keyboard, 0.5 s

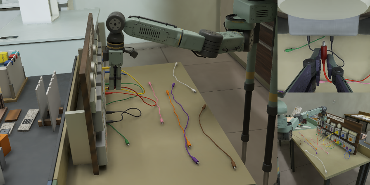R -130 539 1301, -11 99 -1, -10 0 100, 11. Base. Camera 723, -3 41 91, 100 7 0

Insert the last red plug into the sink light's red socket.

> a7 s1 x11
